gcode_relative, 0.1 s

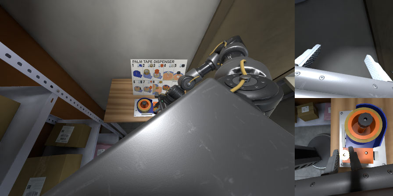R 304 -258 93, 21 48 -85, 91 -41 0, 24. L 426 -267 1018, 45 -89 -2, -72 -35 -60, 110. Base. Head -36 60. Camera 104 -40 749, 41 -29 -87, -59 -81 0

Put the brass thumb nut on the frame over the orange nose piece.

T1 G91 G1 X-0.1 Y-0.1 Z-2.3 A0.0 B0.0 C0.0 S1.1
